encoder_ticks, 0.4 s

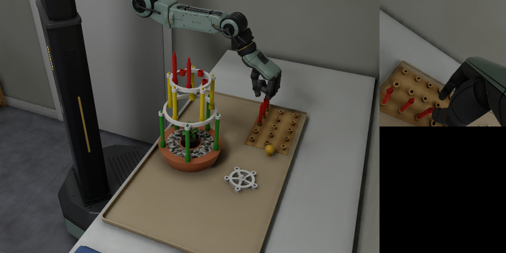R joints 56 19 75 0 -57 -1, 450 -515 143, -1 0 -100, 57 -82 -1, 9, tips 20 37 149, 21 76 150, 8 53 90, -14 48 79. Torso joints 825. Base. Camera -276 -1494 907, 33 72 -60, 91 -41 0
2686,2267,2897,2054,1397,2032,9,20,37,149,21,76,150,8,53,90,-14,48,79,825,0,0,2048

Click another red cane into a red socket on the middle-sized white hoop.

2691,2267,2872,2064,1425,2019,8,20,37,149,20,76,150,8,53,90,-14,49,79,825,0,0,2048
